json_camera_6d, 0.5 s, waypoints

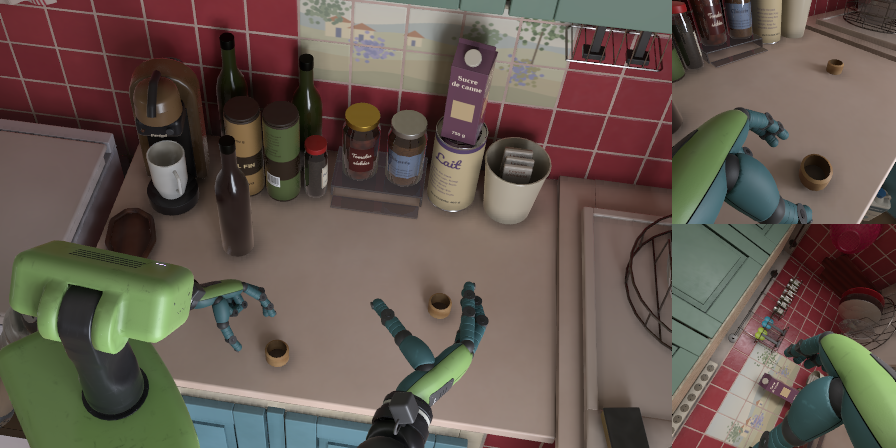R 110 95 1109, -22 -80 56, 97 -14 19, 96, tips 15 -12 123, 21 106 124, 4 106 125, -13 107 122, -28 104 102. L -156 192 1668, 50 78 38, -58 63 -52, 77, tips 15 -1 125, 24 -93 126, 6 -93 125, -10 -40 66, -21 -39 60. Camera 1495, 2 -62 -78
{"right": {"position": [0.110, 0.095, 1.109], "rotation": [0.075, -0.585, -0.808, 0.972, -0.136, 0.189], "gripper": 0.096, "thumb": [0.015, -0.012, 0.123], "index": [0.021, 0.106, 0.124], "middle": [0.004, 0.106, 0.125], "ring": [-0.013, 0.107, 0.122], "little": [-0.028, 0.104, 0.102]}, "left": {"position": [-0.156, 0.192, 1.668], "rotation": [0.641, -0.034, -0.767, -0.583, 0.628, -0.515], "gripper": 0.077, "thumb": [0.015, -0.001, 0.125], "index": [0.024, -0.093, 0.126], "middle": [0.006, -0.093, 0.125], "ring": [-0.010, -0.040, 0.066], "little": [-0.021, -0.039, 0.060]}}

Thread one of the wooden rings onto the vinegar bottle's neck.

{"right": {"position": [0.110, 0.095, 1.109], "rotation": [0.075, -0.585, -0.808, 0.972, -0.137, 0.190], "gripper": 0.096, "thumb": [0.015, -0.012, 0.123], "index": [0.021, 0.106, 0.124], "middle": [0.004, 0.106, 0.125], "ring": [-0.013, 0.107, 0.122], "little": [-0.028, 0.104, 0.102]}, "left": {"position": [-0.133, 0.217, 1.681], "rotation": [0.642, -0.033, -0.766, -0.583, 0.628, -0.516], "gripper": 0.069, "thumb": [0.015, -0.005, 0.125], "index": [0.024, -0.089, 0.126], "middle": [0.006, -0.088, 0.125], "ring": [-0.010, -0.040, 0.066], "little": [-0.021, -0.039, 0.060]}}
